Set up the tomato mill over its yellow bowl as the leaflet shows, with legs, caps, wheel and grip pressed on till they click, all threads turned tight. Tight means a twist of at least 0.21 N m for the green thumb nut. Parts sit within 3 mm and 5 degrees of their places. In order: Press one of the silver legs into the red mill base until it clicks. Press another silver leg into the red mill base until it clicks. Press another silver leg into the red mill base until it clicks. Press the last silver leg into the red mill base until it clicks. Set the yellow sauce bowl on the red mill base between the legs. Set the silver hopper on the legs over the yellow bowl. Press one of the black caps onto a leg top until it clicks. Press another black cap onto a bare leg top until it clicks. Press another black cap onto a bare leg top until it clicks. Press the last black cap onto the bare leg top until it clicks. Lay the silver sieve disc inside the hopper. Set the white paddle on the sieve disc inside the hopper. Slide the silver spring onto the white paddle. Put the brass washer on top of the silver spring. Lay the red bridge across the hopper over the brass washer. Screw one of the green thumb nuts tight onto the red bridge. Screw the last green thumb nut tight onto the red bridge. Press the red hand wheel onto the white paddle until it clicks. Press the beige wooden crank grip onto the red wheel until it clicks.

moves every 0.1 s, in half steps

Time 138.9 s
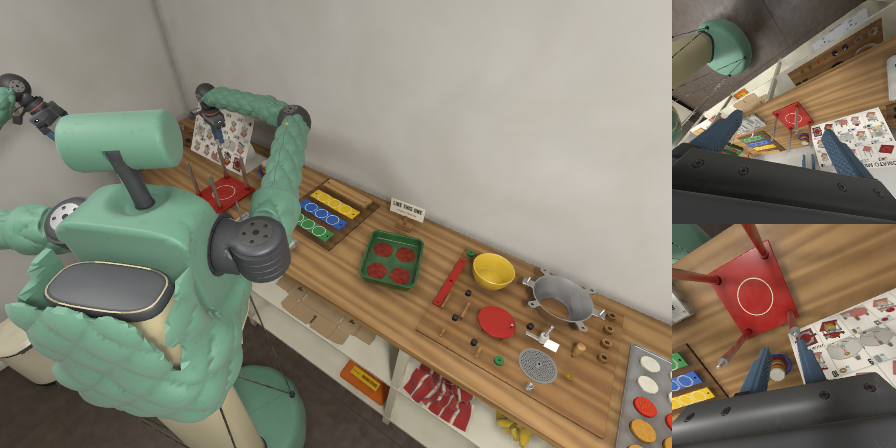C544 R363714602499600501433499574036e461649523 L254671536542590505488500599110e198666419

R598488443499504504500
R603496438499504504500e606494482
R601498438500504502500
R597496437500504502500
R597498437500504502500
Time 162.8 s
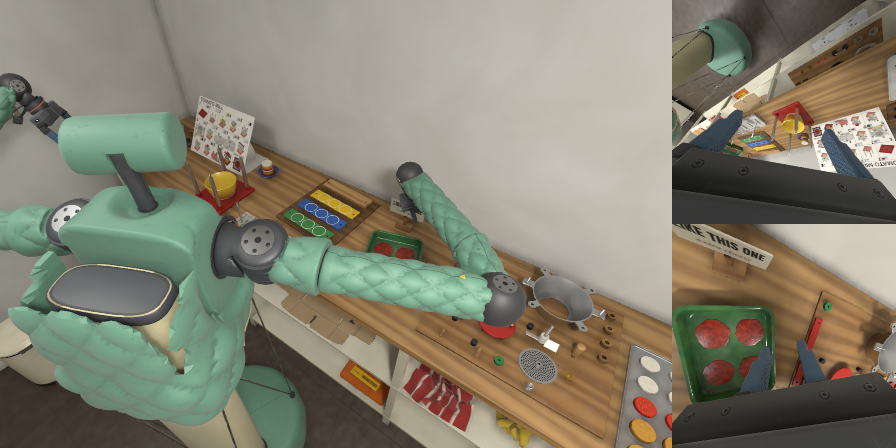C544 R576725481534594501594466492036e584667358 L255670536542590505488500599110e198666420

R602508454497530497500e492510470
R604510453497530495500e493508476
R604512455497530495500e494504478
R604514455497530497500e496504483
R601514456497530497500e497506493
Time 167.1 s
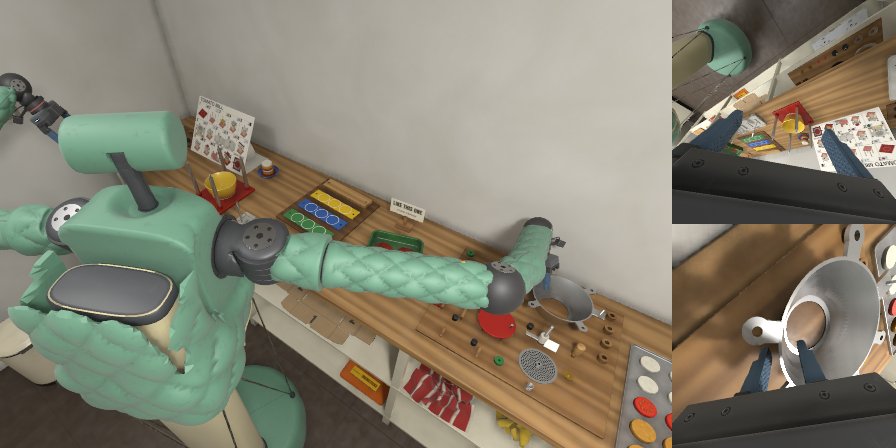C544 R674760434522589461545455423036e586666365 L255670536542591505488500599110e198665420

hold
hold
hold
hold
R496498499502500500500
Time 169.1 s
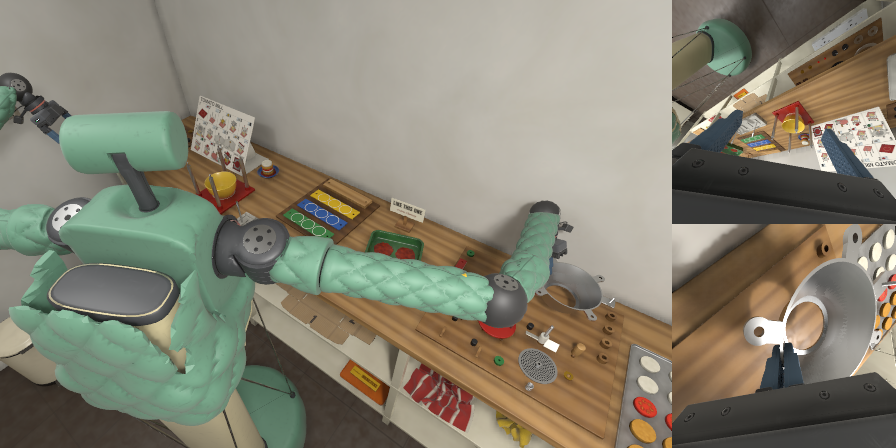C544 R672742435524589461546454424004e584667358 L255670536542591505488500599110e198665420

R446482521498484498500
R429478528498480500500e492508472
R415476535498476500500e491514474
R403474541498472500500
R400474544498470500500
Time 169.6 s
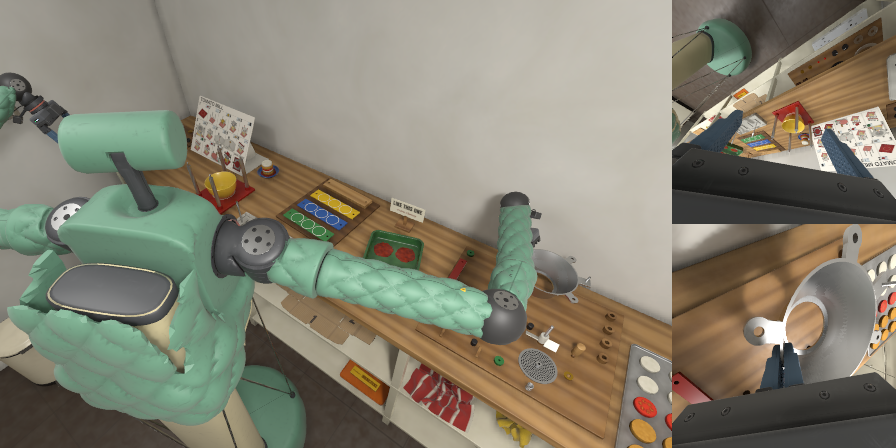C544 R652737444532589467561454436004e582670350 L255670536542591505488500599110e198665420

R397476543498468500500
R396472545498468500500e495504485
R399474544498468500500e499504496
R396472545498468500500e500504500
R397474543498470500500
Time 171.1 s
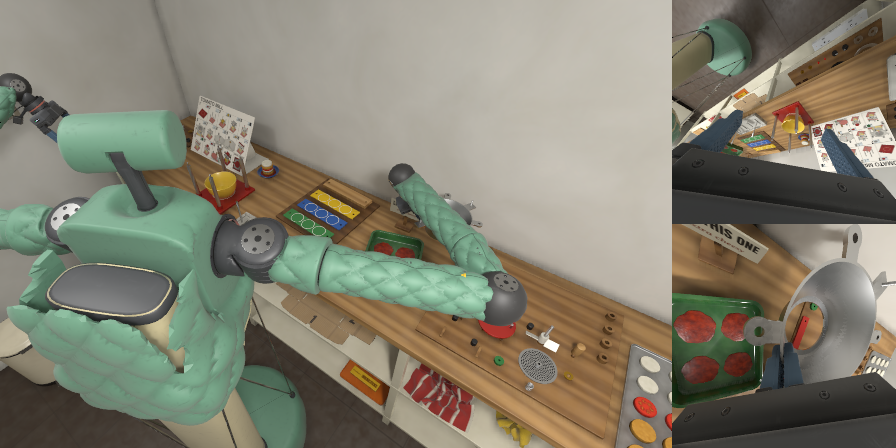C544 R571722481546589502589454505004e584666359 L255671536542591505488500599110e198665420

R397480543500472498500
R397482543500474498500
R394482545500470498500
R397482543500468498500
R397482543500468498500
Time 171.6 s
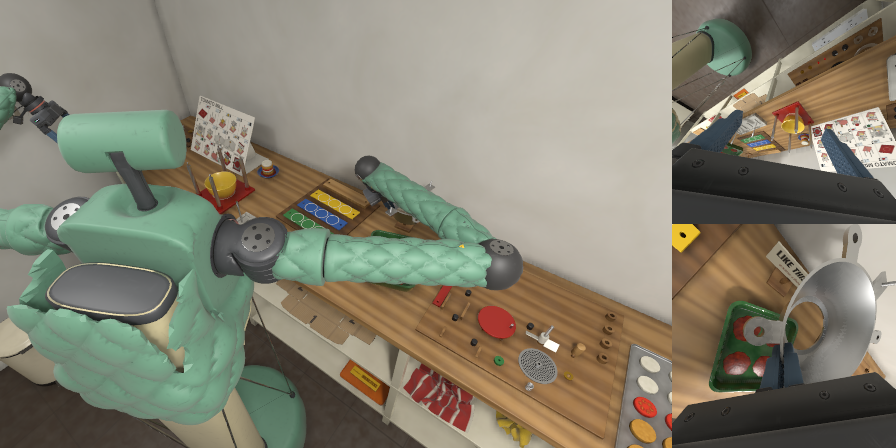C544 R543718493544589514584454529004e587661378 L255671536542591505488500599110e198665419

R399484542500470498500
R397484543500470498500e500470602
R397484541500472498500e497468608
R397482543502472498500e490466612
R395484543502470498500e486468614
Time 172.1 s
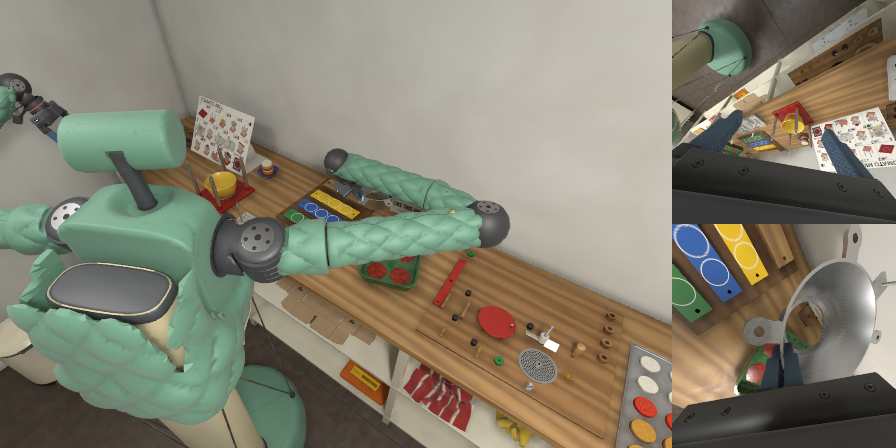C544 R515715505538589525573454550004e587654403 L255671536542590505488500599110e198665419

R395484543502470498500e479466616
R395482541500470498500e475470617
R397482541502470498500e467470616
R395484541502470498500e463468615
R395484541502472498500e457472615
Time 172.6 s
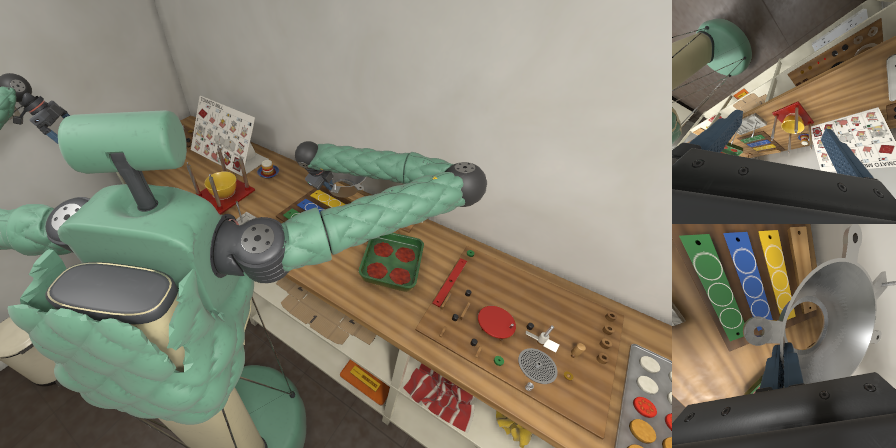C544 R486712516530589535556454569004e580646432 L254671536542590505488500599110e198665419

R395482543502472500500e451474612
R397484541502472500500e449476606
R397482539504472499500e445480603
R395482539504470499500e437480601
R397482539502470498500e434480596
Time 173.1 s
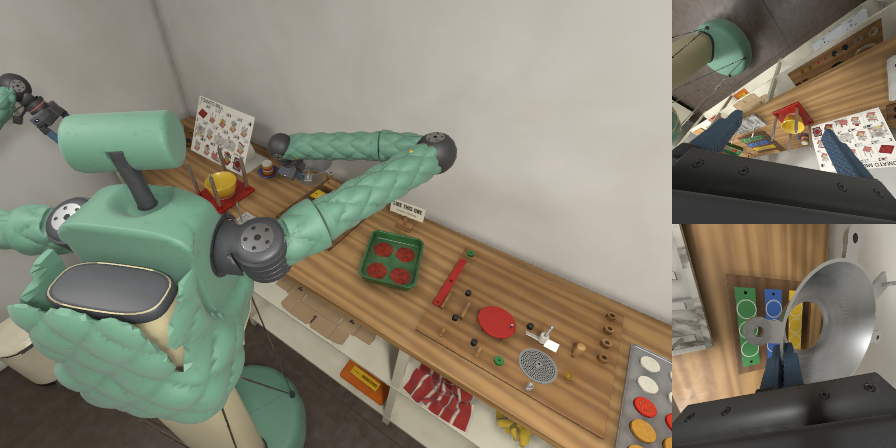C544 R458709528519589541535454582004e566639460 L254671536542590505488500599110e198665419

R397482539502472500500e434482590
R397482541504472501500e428482587
R397484539504472499500e429488583
R395482541504470499500e425490580
R395482541504468501500e425492574
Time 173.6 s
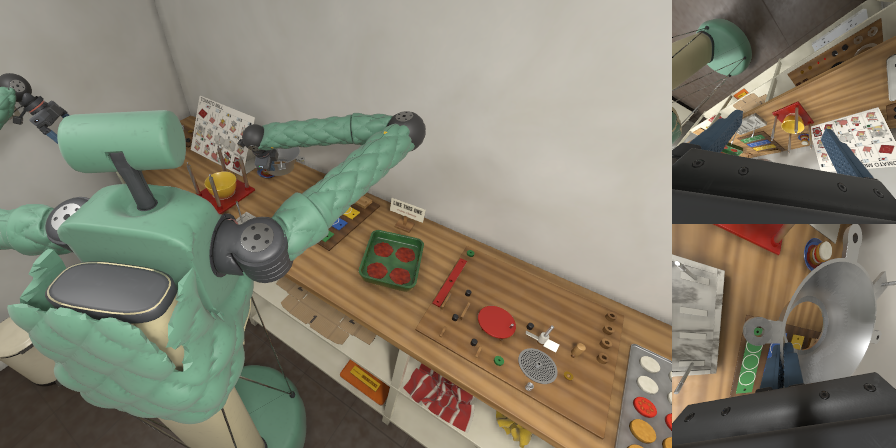C544 R429706539507589545512454588004e547635482 L254671536542590505488500599110e198666419

R398482537504470501500e428492566
R398482537504472501500e420496567
R398482537502474500500e419498564
R397484539504474501500e417500560
R397488539504474501500e418500556
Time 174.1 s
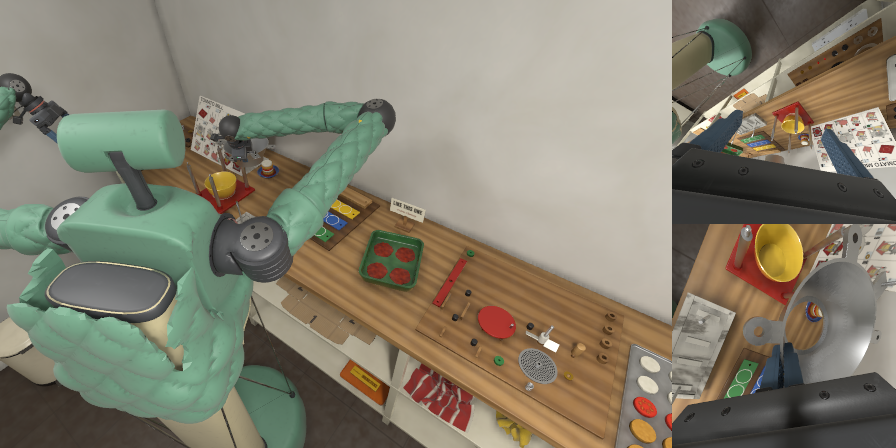C544 R401703550495589546488454588004e528633498 L254671536542590505488500599110e198665419

R395490539504472501500e419510554
R394492538504470501500e417512552
R398500537504470501500e418518548
R406512535503472503500e421522542
R425544527503474503500e435540537
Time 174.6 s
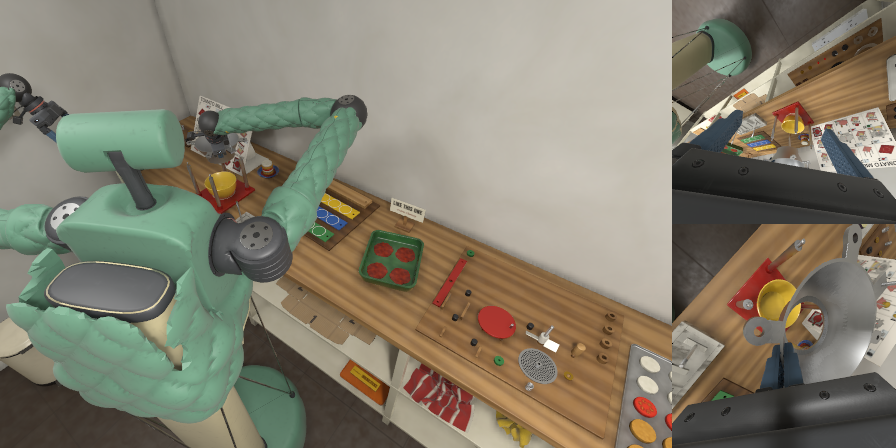C544 R373705559483589542465454582004e507635510 L254671536542590505488500599110e198665419

R449572520504476501500e452558531
R475582511504484501500e473560521
R495568505e481552514
R504548499e492538509
R505526497e492526507
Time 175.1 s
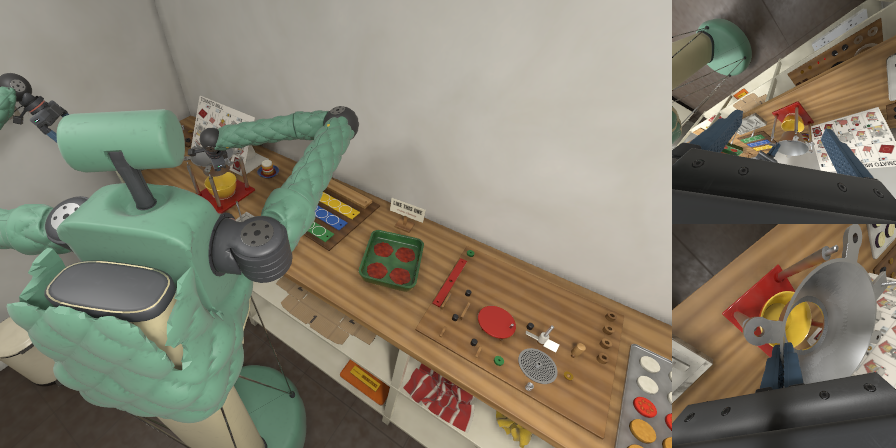C544 R367723562479589541457454578004e501647514 L255671536542591505488500599110e198665419

R502508498e493514505
Re491510504
R502494498
hold
R502496498503500503500
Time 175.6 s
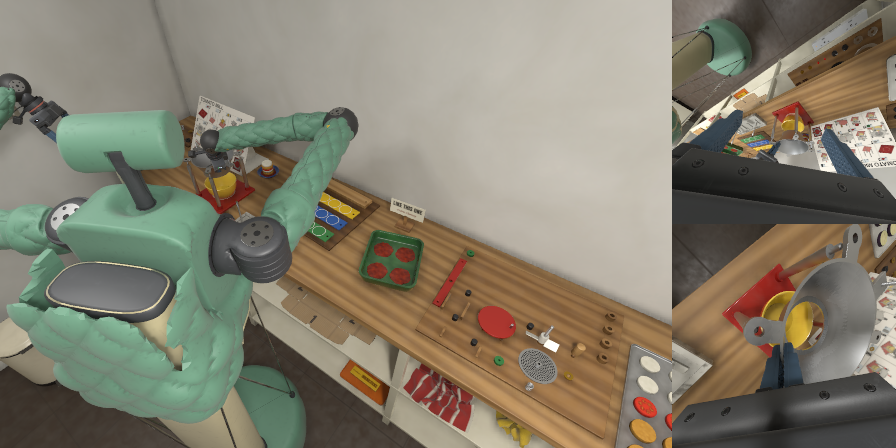C544 R367725562479589541457454578004e501648514 L254671536542590505488500599110e198666419

hold
R503500497
R502510498503498503500
R502520498
R504522499504500501500
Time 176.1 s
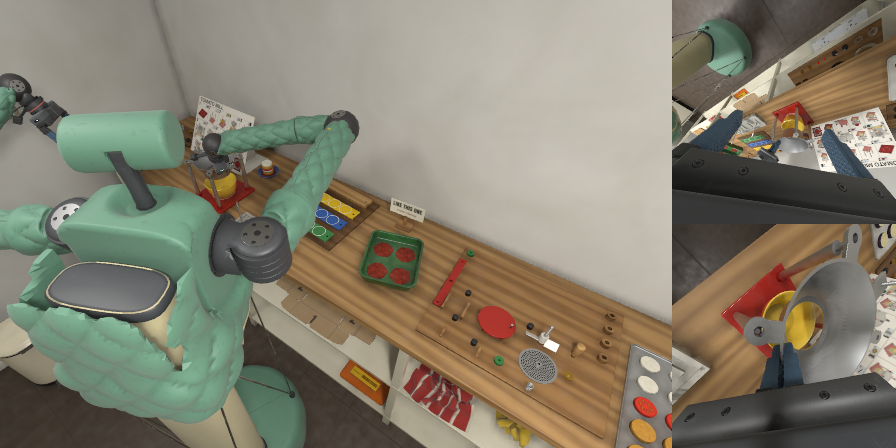C544 R368729562477588542457452577004e501650514 L254671536542590505488500599110e198666419

R503520497
R501516496
R501510496
hold
hold
hold
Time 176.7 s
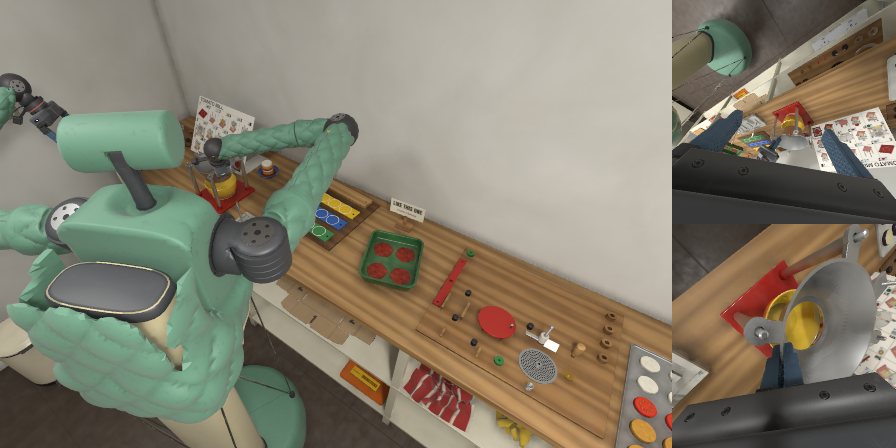C544 R368732562477588542457452577004e501653515 L254671536542590505488500599110e198666419

R503494497
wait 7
R503496497500500500527
hold
hold
hold
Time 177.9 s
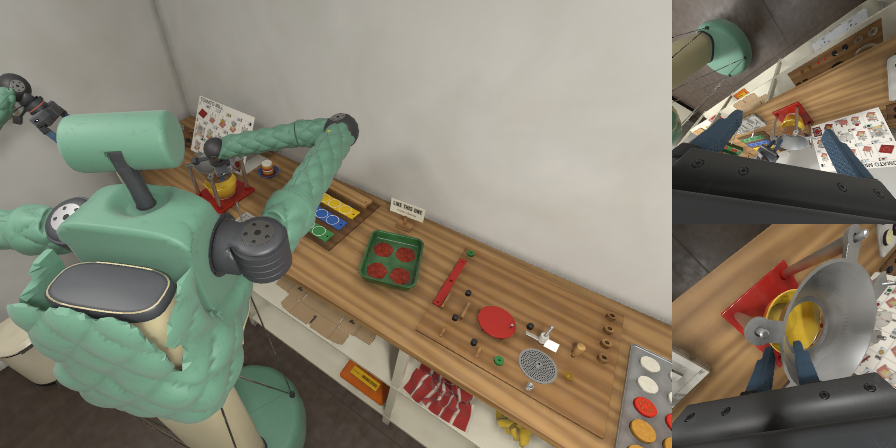C544 R368732562478588542457452577031e501653515 L254671536542590505488500599110e198666419

R500498498
hold
hold
hold
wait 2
R505496497
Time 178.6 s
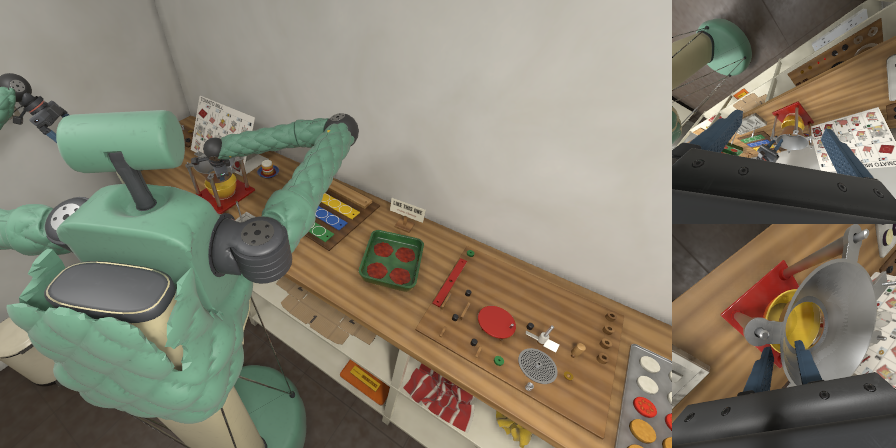C544 R368732562478588542457452577031e501653515 L254671536542590505488500599110e198666419

R507496495
hold
hold
hold
R504486493
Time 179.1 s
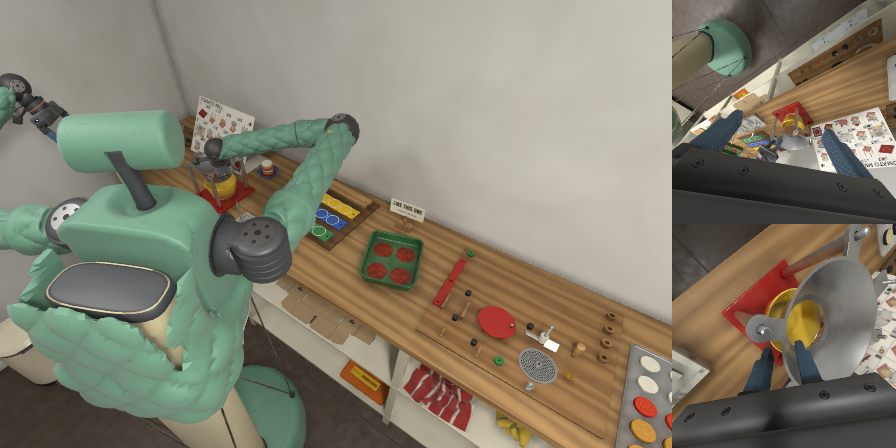C544 R368732561478588542457452577031e502653515 L254671536542590505488500599110e198666419

R507470485
R511448480
R516432475
R535428471
R560436468498500500505e547460473
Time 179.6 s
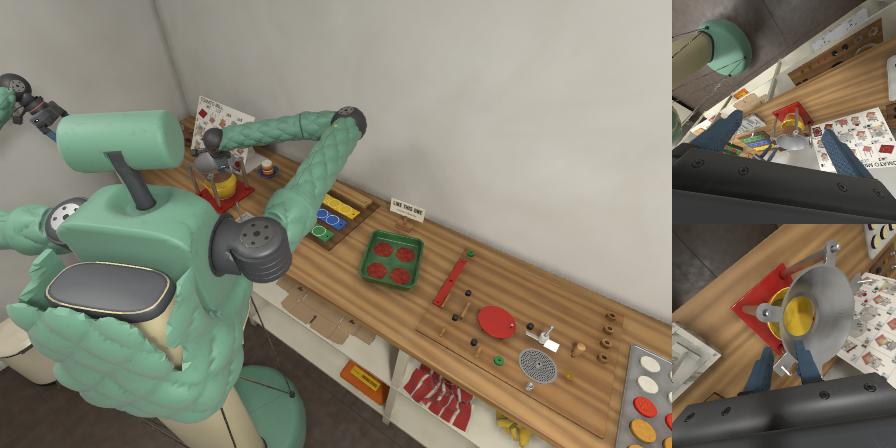C544 R372719556478588543457452577031e507646511 L254671536542590505488500599110e198666419

R584462461497498497500
R598486454495498497500
R605502451495498497500
R605504451495498497500e583502446
R605506451493500496500e582502442
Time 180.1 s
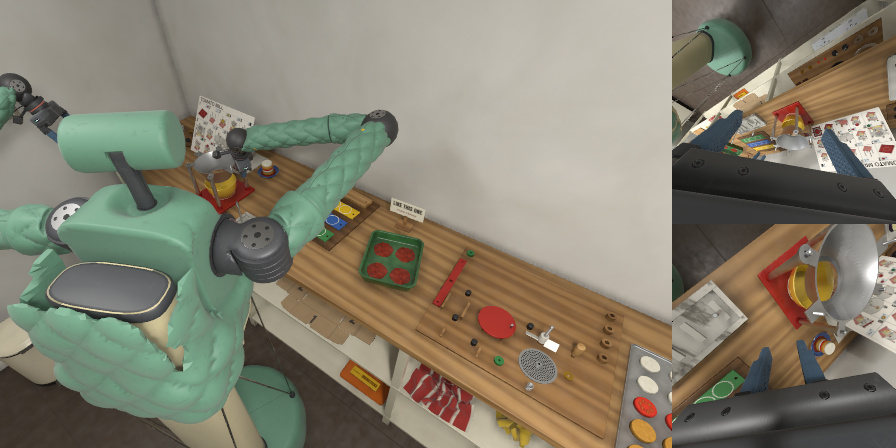C544 R400715544479590538455456578036e530642498 L255671536542590505488500599110e198666419

R605506449493500496500e579502437
R606506447495498497500e581504429
R606506447495498497500e582506424
R605508449495498497500e577510420
R605508449495498495500e573510418
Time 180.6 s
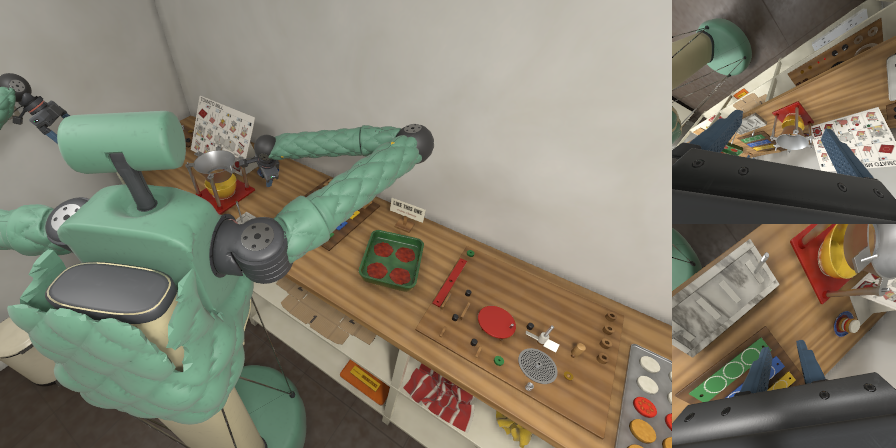C544 R428718531481592534453462579036e554642476 L255671536542590505488500599110e198666419

R607512447495498495500e573514409
R605514449495500497500e567516406
R605518449493500496500e564520403
R606516447495498497500e560520394
R603518449495498497500e556520391
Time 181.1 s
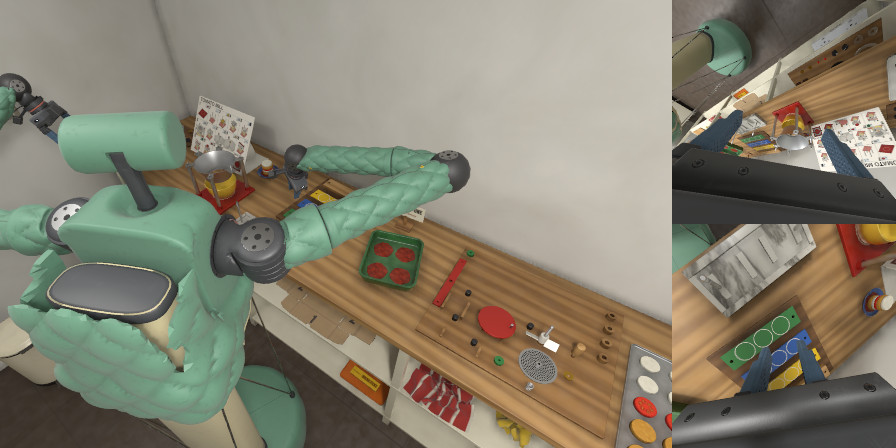C544 R456722517483594529450467580036e573647447 L255671536542590505488500599110e198666419

R604518447495498497500e546522389
R601516448495500497500e540522390
R604520447493500494500e539528386
R604518447495498495500e532524382
R606518447495498497500
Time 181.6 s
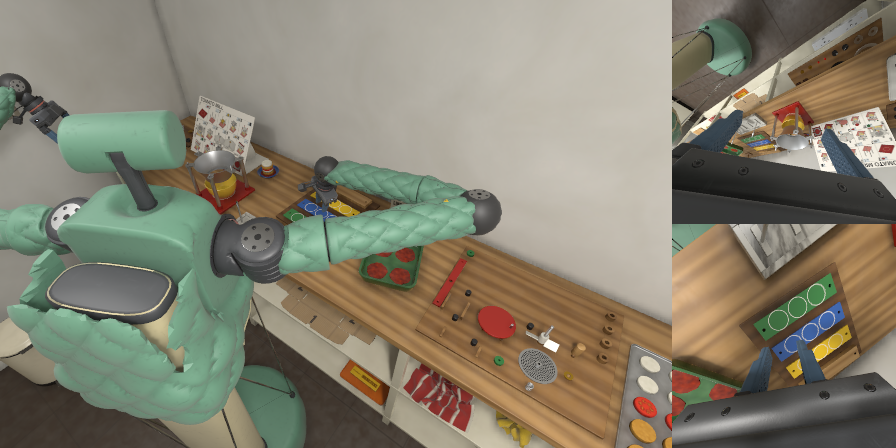C544 R483728503486596524448472581036e585653414 L255671536542590505488500599110e198665419

R603516449495498497500
R603516449495498497500
R604518447495498497500
R604520445495500497500
R604520445495500495500
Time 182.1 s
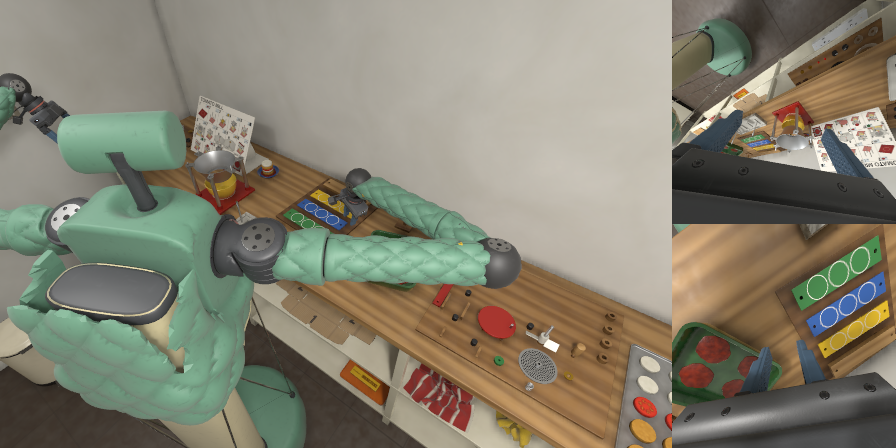C544 R509733490488597519447477581036e588662379 L254671536542590505488500599110e198665419

R606518445495498495500e485526397
R604518445493498496500e484526402
R602518446493498496500e482526412
R601516448495498495500e479522418
R602518446495500495500e477522419
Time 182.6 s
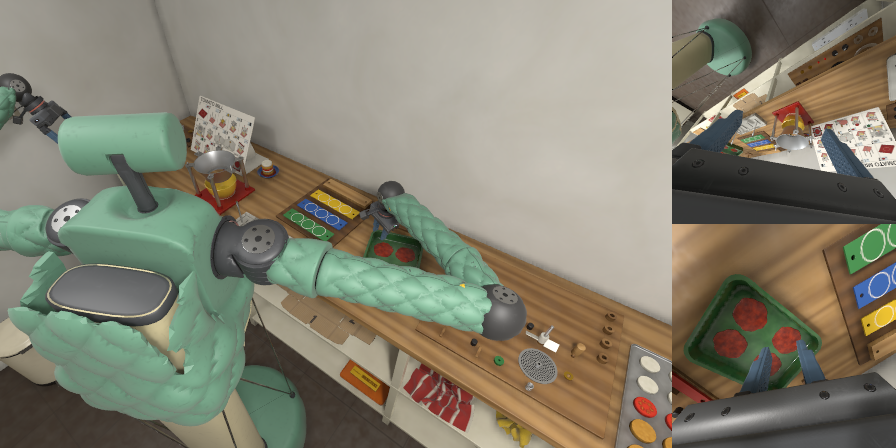C544 R537738476491599514444484581036e583669351 L255670536542590505488500599110e198666420

R602518446495500497500
R602520444495498497500
R600522446495498497500e478510442
R600524446495500495500e478510448
R600528444495500495500e479506455
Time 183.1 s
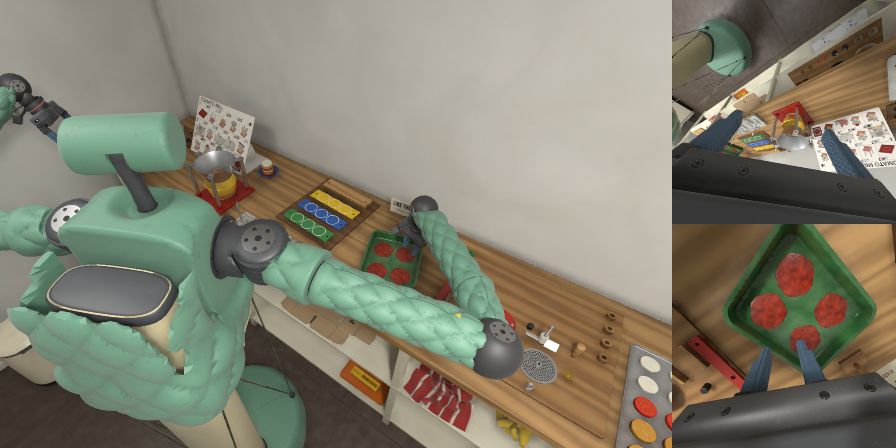C544 R564744461494599509443489582036e575673333 L255671536542590505488500599110e198665420

R600528444495498497500e482502461
R600526446495498497500e484500468
R598528445495498495500e486504472
R596528445495498495500e488502479
R598530443495498497500e490502481
